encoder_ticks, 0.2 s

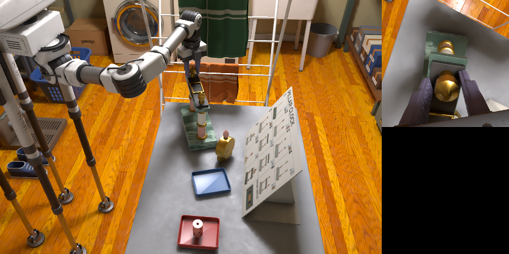R joints 21 98 -79 98 -80 100 -61, 688 248 237, 0 0 -100, 65 76 0, 37. Torso joints 656. Camera 1057 -924 1005, -23 72 -66, 96 29 -2
2282,3165,1149,3161,1133,3181,1355,37,656

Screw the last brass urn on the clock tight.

2285,3181,1138,3159,1148,3167,1039,37,654
